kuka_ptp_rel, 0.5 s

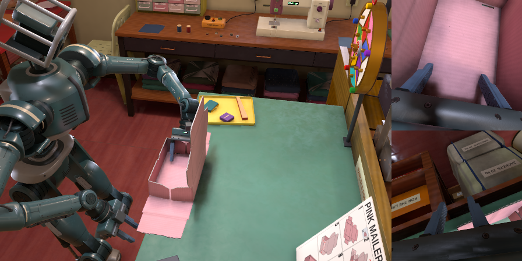R joints 83 79 -121 131 -157 41 -92, 397 -277 834, 59 17 -79, 0 98 20, 40. L joints 73 38 -87 89 -77 56 -48, 495 60 879, 1 -59 -81, -100 0 -1, 88. Torso joints 384. Base. Camera 765 -1011 1848, -16 78 -60, 98 20 -1

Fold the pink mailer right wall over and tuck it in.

R: PTP_REL {A1 8.23, A2 7.26, A3 1.98, A4 -1.69, A5 30.46, A6 -13.97, A7 -19.36}
L: PTP_REL {A1 0.00, A2 -0.03, A3 0.00, A4 -0.06, A5 0.04, A6 0.02, A7 -0.04}
